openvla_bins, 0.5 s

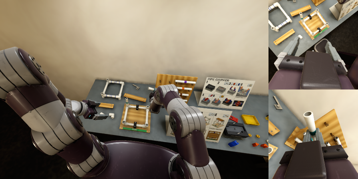R 182 9 947, 18 -56 81, 43 -69 -58, 20. L -198 126 663, 49 22 84, 59 63 -51, 94. Base. Camera 984, 0 -63 -78

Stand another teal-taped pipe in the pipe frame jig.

71 161 120 127 62 148 0 128 128 128 128 128 128 255 128 128 128
